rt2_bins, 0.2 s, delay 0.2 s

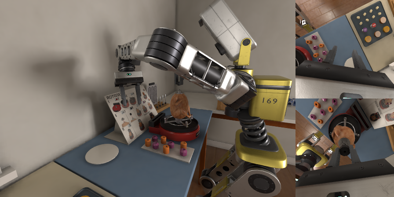R 332 -32 320, -1 -1 -100, 89 -46 0, 29. L 394 344 289, -32 25 -91, 62 78 0, 48. Base. Camera 63 768 435, 51 -83 -24, -86 -51 -3

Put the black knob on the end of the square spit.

0 128 129 128 128 128 129 211 128 128 128 128 128 128 144 128 128 128
